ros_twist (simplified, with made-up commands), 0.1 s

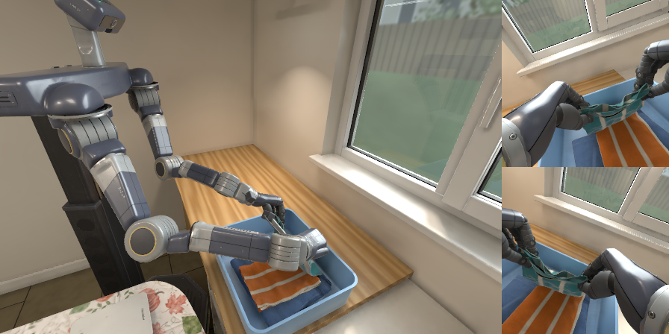R 642 -290 993, 4 43 -90, 89 40 23, 0, tips 15 36 125, 20 51 126, 4 51 126, -12 47 122, -28 88 110. L 589 -172 992, 35 -25 -90, -89 -40 -23, 1, tips 15 -36 126, 23 -51 126, 3 -53 127, -12 -47 122, -28 -49 109. Base. Camera 439 -789 1542, 7 88 -46, 100 -8 0

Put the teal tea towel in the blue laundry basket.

right_twist: {linear: {x: -0.040, y: -0.019, z: -0.045}, angular: {x: 0.00, y: 0.00, z: 0.00}}
right_gripper: {position: 0.000}
right_thumb: {thumb_x: 0.000, thumb_y: 0.000, thumb_z: 0.000}
right_index: {index_x: 0.000, index_y: 0.000, index_z: 0.000}
right_middle: {middle_x: 0.000, middle_y: 0.000, middle_z: 0.000}
right_ring: {ring_x: 0.000, ring_y: 0.000, ring_z: 0.000}
right_little: {little_x: 0.000, little_y: 0.000, little_z: 0.000}
left_twist: {linear: {x: -0.042, y: -0.018, z: -0.045}, angular: {x: 0.00, y: 0.00, z: 0.00}}
left_gripper: {position: 0.000}
left_thumb: {thumb_x: 0.000, thumb_y: 0.000, thumb_z: 0.000}
left_index: {index_x: 0.000, index_y: 0.000, index_z: 0.000}
left_middle: {middle_x: 0.000, middle_y: 0.000, middle_z: 0.000}
left_ring: {ring_x: 0.000, ring_y: 0.000, ring_z: 0.000}
left_little: {little_x: 0.000, little_y: 0.000, little_z: 0.000}
cmd_vel: {linear: {x: 0.000, y: 0.000}, angular: {z: 0.00}}
